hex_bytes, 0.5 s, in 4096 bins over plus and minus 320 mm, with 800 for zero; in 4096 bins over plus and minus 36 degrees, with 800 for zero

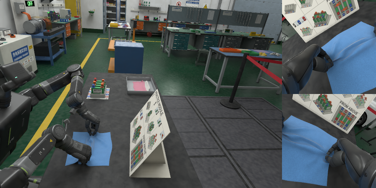R -226 699 661, -2 98 18, 100 1 4, 0, tips 16 41 122, 17 55 124, 6 45 63, -10 43 56, -22 42 51. L -234 699 861, -1 98 -17, -100 -2 -5, 0, tips 17 -38 124, 17 -51 123, 7 -45 63, -10 -43 56, -22 -42 51. Base. Camera 1513, 3 44 90, 100 -8 0

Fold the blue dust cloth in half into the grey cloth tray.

81880178B800800800FFF7F47C882C7F38398318008057F98038087FE7FD8057F8816804789800800800FFF800800800800800800800800800800800800800800800800800800
